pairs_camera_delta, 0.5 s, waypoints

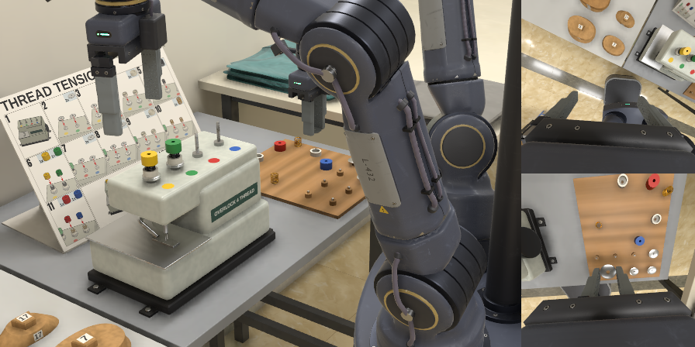R 105 -94 1711, 3 90 44, 59 -37 72, 29. L -153 -81 1051, 3 90 43, 28 -42 86, 110. Base. Camera 808, -3 -90 -43

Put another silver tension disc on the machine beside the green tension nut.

R: position x=-113 y=-40 z=-148 rotation rx=-0.3 ry=+0.0 rz=+0.0 grip=-10 | L: rotation rx=+0.1 ry=+0.0 rz=+0.1 | base forward=+0 left=+0 turn_left=+0.0
